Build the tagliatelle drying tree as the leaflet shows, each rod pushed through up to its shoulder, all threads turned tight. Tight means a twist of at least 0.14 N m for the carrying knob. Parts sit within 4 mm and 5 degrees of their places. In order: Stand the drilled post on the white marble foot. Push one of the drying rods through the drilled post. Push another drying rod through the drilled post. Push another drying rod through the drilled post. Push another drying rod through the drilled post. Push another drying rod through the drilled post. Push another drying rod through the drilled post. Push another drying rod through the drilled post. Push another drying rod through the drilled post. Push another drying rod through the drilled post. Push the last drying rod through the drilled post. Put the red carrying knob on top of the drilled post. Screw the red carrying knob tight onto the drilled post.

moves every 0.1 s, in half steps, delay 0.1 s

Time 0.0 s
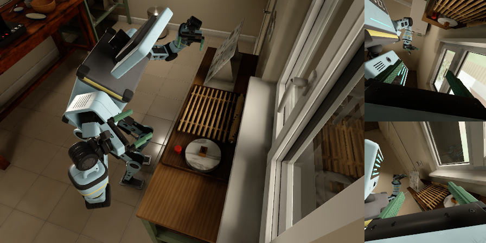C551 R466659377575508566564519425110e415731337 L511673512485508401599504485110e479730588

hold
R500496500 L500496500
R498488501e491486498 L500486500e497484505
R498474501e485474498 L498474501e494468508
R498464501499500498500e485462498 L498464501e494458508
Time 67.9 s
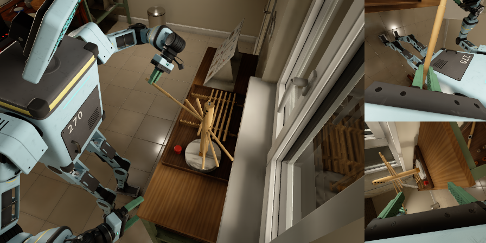C551 R461716320563538568474593473110e351707291 L465681451445564447455424453012e443665534

L512500488
L510500488
hold
hold
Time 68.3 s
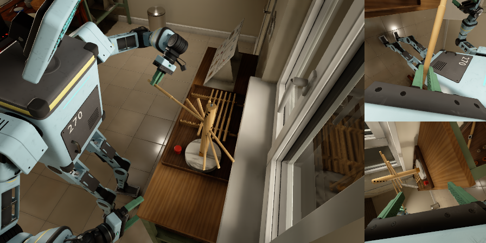C551 R461716320563538568474593473110e351707291 L467681449445564447455424453012e446668531

hold
hold
hold
hold
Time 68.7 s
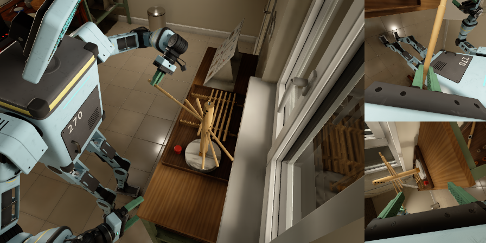C551 R461716320563538568474593473110e351707291 L467681449445565447455424453012e446669531

hold
L506500494
L514502484
L529502473
L539500463
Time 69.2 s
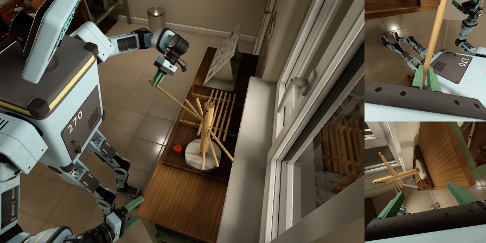C551 R461716320563538568474593473110e351707291 L469681447445565447455424453012e448670529

L543502457
L545502455
L545502455
L545502453
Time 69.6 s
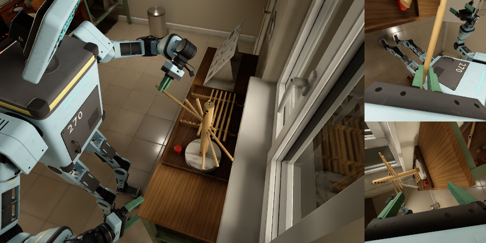C551 R461716320563538568474593473110e351707291 L478681438445564447455424453012e458676518

L545502453e537498455
L545502453e537482463
L545502457e535484461
L543500459
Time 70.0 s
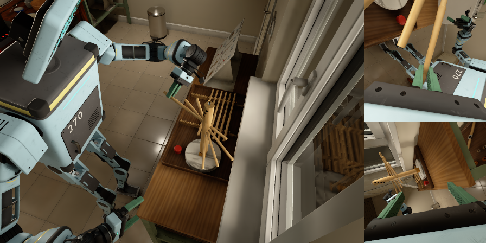C551 R461716320563538568474593473110e351707291 L488681428445565447455424453012e467675508

L539500461
L533502465
L529502471498498498500
L525500477
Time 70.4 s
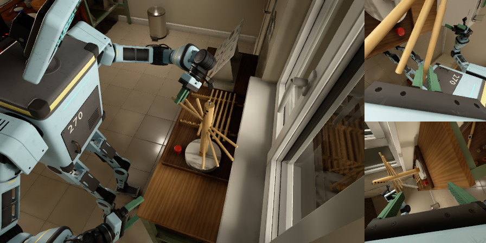C551 R461716320563538568474593473110e351707291 L497682420445565447455424453012e473674497

L520500480
L514500484e510486486
L510500490500500500500e508482496
L506500494e504486500
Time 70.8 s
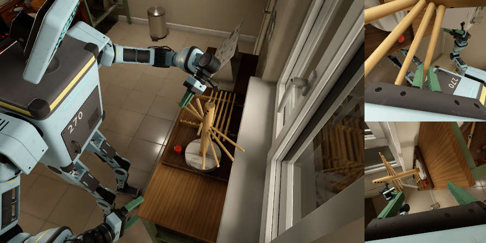C551 R461716320563538568474593473110e351707291 L501682415446565446455424454012e476672492

Le502494502
L502500498
hold
hold
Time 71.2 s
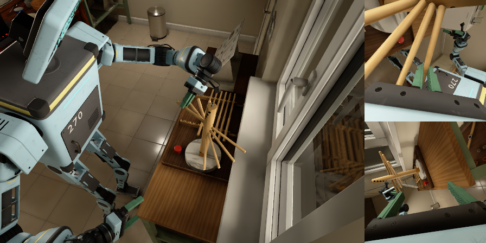C551 R461716321563538568474593473110e351707291 L502682414446565446455424453012e477670493

L498500504
L494500506
L494500506
L496500504
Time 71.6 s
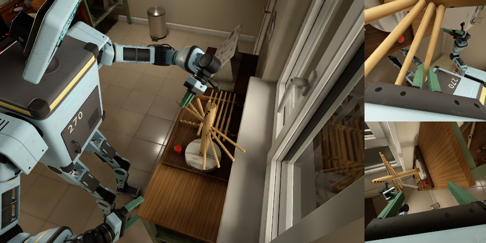C551 R461716320563538568474593473110e351707291 L501682415446565446455424453012e476670493

L498500502
L500500502500500500510
hold
L500500500
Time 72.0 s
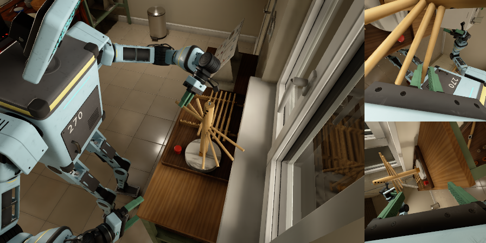C551 R461716320563538568474593473110e351707291 L501682416446565446455424453022e476671494

hold
L500498500
L508490508
L514480518500496500500
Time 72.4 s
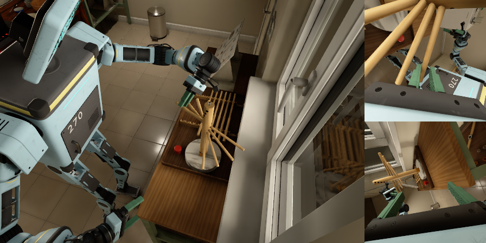C551 R461716320563538568474593473110e351707291 L501682416446565446455424453022e476671494

L509472530502482500500
L497472542504466498500
L485480554506456494500
L475492559508452492500
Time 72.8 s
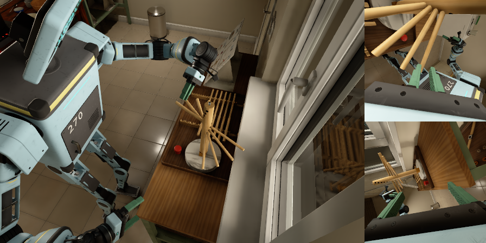C551 R461716320563538568474593473110e351707291 L502676423457567439464425444022e473668502

L475510557512450492500
L479528552516450492500
L485546542516450494500
L491560536516450496500
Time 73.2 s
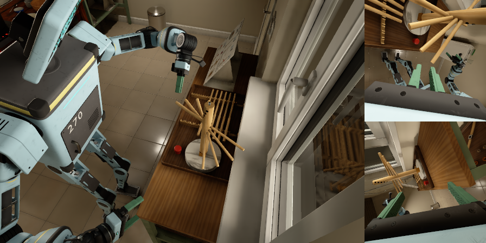C551 R461716320563537568474593473110e351707291 L497680435486575435484434427022e458665524

L501572526510450500500
L512578516504450502500
L518580506500450502500
L522580499496450504500
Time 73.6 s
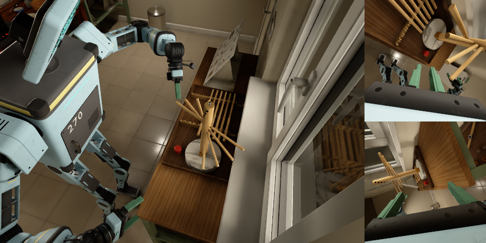C551 R461716320563538568474593473110e351707291 L497696440510579439514438422022e446660534

L528576495492452504500
L532572491490456502500
L534568487488458500500
L536564483488458498500e504542484
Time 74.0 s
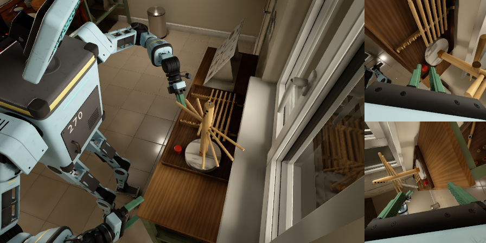C551 R461716320563538568474593473110e351707291 L504712438529575441541434436022e443665534

L538560483488458498500
L540558481490458498500
L544554479492458498500
L546550479492458498500
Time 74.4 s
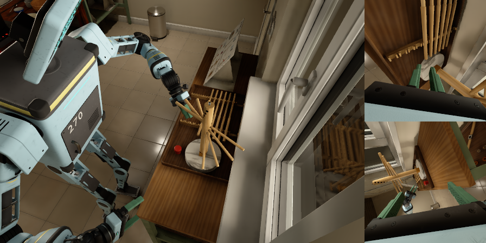C551 R461716320563538568474593473110e351707291 L512725434547570446556429458022e444676530

L542542481494462498500
L534530485498468498500
L524520489500476500500
L514512492502484500500
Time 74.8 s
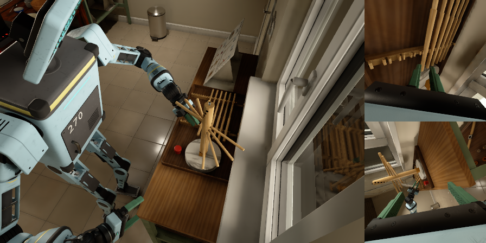C551 R461716320563538568474593473110e351707291 L520733430560567457564427476022e444691519

hold
L502502500500498500500
hold
L500500500
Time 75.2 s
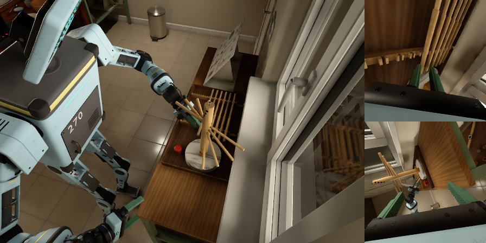C551 R461716320563538568474593473110e351707291 L521734430562568461566428479022e444695516

hold
L502508498
L506516496
L510524494
L514526492
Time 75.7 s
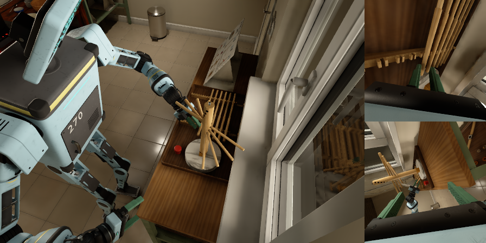C551 R461716320563538568474593473110e351707291 L522736429562568461566427479022e444696515

L514524492
L512518492
L510512494
L506506496
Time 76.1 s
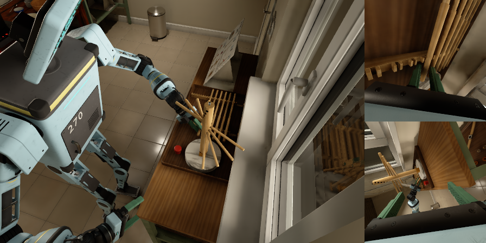C551 R461716320563538568474593473110e351707291 L525741427562568461566428479022e445698512

L502502498
L502500500500500500479
hold
L500500500
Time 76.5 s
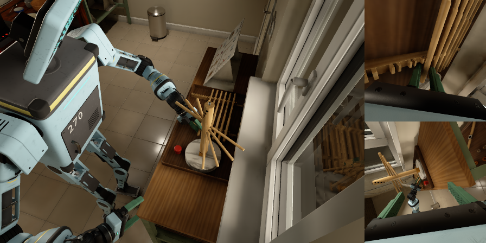C551 R461716320563538568474593473110e351707291 L526741427562568461566428479015e445699511

hold
L500498500
L500490500
L498476502500502500500e508484510
L488462514500506500500e503466532
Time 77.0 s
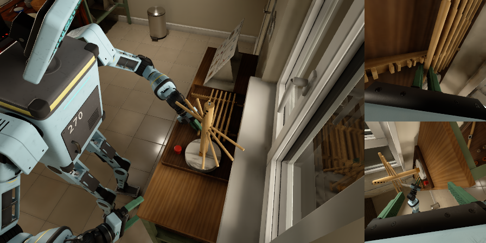C551 R461716320563538568474593473110e351707291 L526741427562568461566428479012e446699511

L473450527500514500500
L455436533498522502500
L443424531498530502500
L437422525500534502500
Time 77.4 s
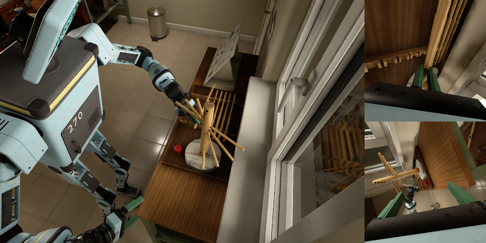C551 R461716320563538568474593473110e351707291 L520730432558568454563427473012e445688521

L438424517502538504500
L442430509504538506500
L444432507504540506500
L444434503504542504500
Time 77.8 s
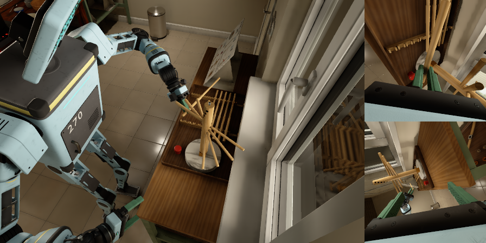C551 R461716320563537568474593473110e351707291 L507714436543570442556429456012e442669533

L444434501506542504500
L444432499506544502500
L442428497504548502500
L440426495502550500500
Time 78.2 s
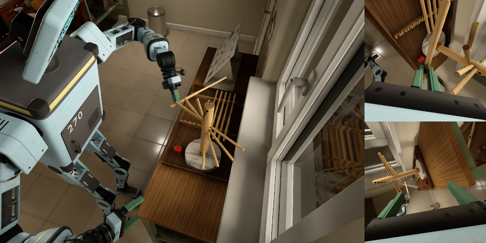C551 R461716320563537568474593473110e351707291 L494699437522573435541433438012e440658537

L438424491500550498500
L438424489494550498500
L436426485486550500500
L434430482478548501500
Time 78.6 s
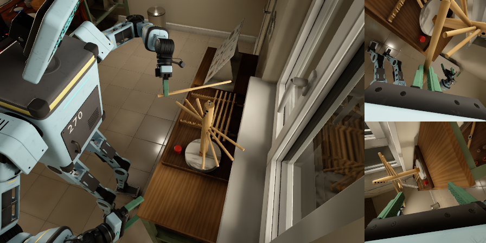C551 R461716320563538568474593473110e351707291 L481683435498573431515432428012e441655538

L430434484474546503500
L424448490474544507500
L416464494474544507500e492494506
L412490496478542507500
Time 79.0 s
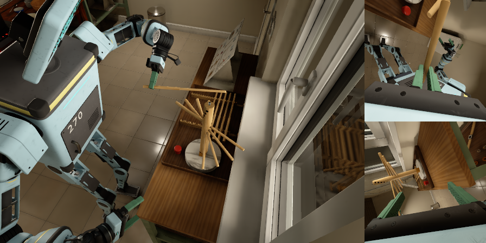C551 R461716320563538568474593473110e351707291 L466670432472560425493421439012e442655537

L416514496484538506500
L436534495490528504500
L456542493496520502500
L478534493498512500500
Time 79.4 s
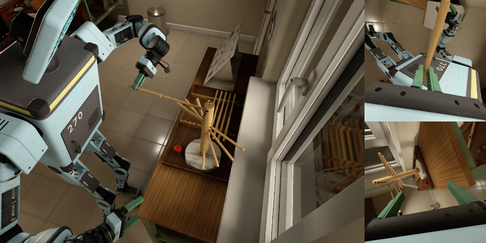C551 R461716320563538568474593473110e351707291 L448671431449549429482414453012e440656538

L494520494
L500510496
hold
hold
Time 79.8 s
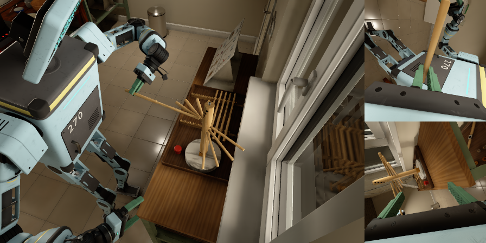C551 R461716320563538568474593473110e351707291 L445677430446548431479413455012e441659537

hold
L506498498
L512496496500502500500
L516498494
L516498494
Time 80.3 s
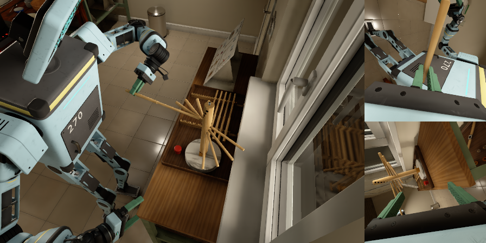C551 R461716320563538568474593473110e351707291 L447676430445548432479413455012e442661536

L518498492
L516500492
L514502492
L512500492
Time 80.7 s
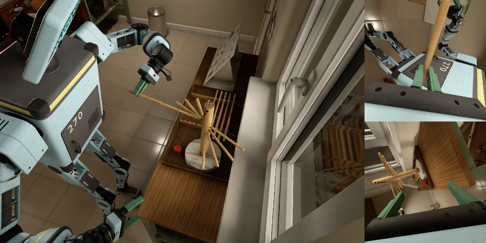C551 R461716320563538568474593473110e351707291 L450676428445548432479413455012e446664533

L508500496
hold
hold
hold
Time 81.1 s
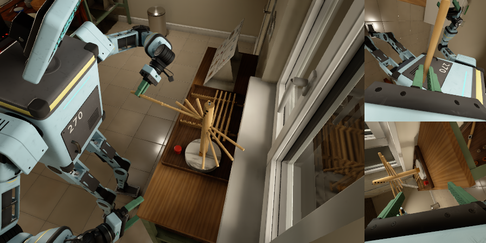C551 R461716320563538568474593473110e351707291 L452676427445548432479413455012e447666532

L508500496
L518500490
L534502483
L547502477
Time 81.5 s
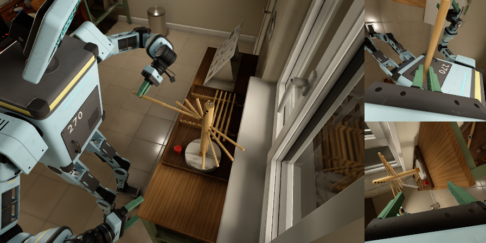C551 R461716320563538568474593473110e351707291 L455676426445548432479413455012e449667530

L555502473
L557502469
L557502469
L557502471
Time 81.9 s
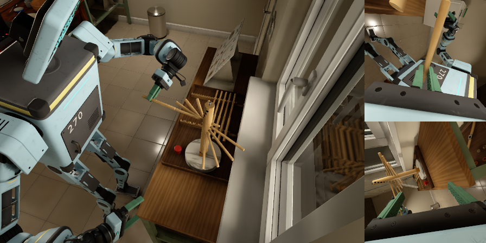C551 R461716320563538568474593473110e351707291 L467677420445548432479413455012e457673521

L557502471
L557502471
L557502471
L553502473e531494459
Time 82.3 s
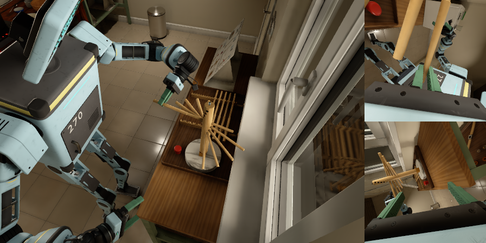C551 R461716320563538568474593473110e351707291 L480677414445548432479413455012e465676510

L547502475
L542500479
L538500481
L532500483
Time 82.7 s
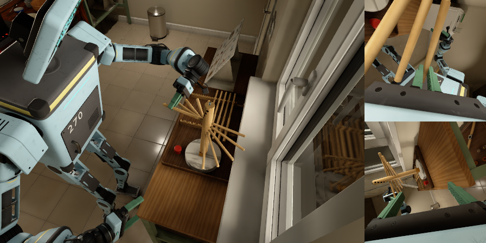C551 R461716320563538568474593473110e351707291 L490677408445549432479413455012e471675502

L524502487
L518502490
L512500494
L508500496
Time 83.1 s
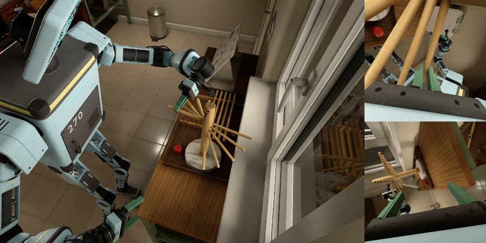C551 R461716320563538568474593473110e351707291 L495678406445549432479413455012e474674496

L504500498
hold
hold
L496500502
L492500504
